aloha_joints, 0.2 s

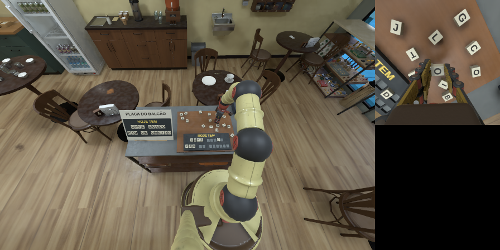R joints 10 45 33 69 0 32 -68, 675 -111 80, 1 0 -100, 84 -54 1, 30. Torso joints 453. Base. Head -2 59. Camera 50 188 1068, 51 -1 -86, -3 -100 0
[0.174, 0.791, 0.569, 1.212, 0.008, 0.553, -1.179, 0.22, 0.453, 0.000, 0.000, 0.000, -0.026, 1.034]

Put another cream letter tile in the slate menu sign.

[0.192, 0.728, 0.606, 1.287, 0.009, 0.514, -0.738, 0.20, 0.453, 0.000, 0.000, 0.000, -0.028, 1.033]
